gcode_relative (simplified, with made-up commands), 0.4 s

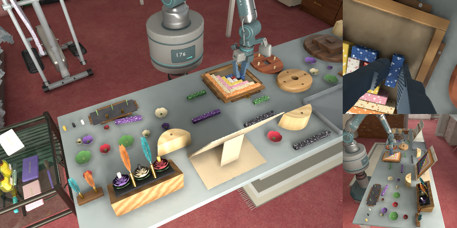R 453 206 20, 0 0 -100, -15 99 0, 20. Base. Camera 1384 -395 860, -67 15 -73, 27 96 -5

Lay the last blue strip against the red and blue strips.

G91 G1 X0.8 Y-6.7 Z9.7 A0.0 B0.0 C0.0 S33.5
